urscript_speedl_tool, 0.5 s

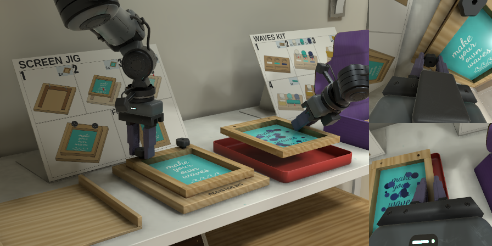R 300 372 1293, -42 64 64, 83 0 55, 19. L -103 394 1147, 0 100 0, 84 0 -54, 34. Base. Camera 450, 0 27 96, 100 1 0

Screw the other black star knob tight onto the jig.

speedl(in_tool([0.000, 0.000, 0.000, 0.00, 0.00, 0.00]), a=5) # right
rq_move(254) # right
speedl(in_tool([0.001, 0.001, 0.002, -0.02, 0.00, 2.17]), a=5) # left
rq_move(254) # left
set_base([0.000, 0.000, 0.000])
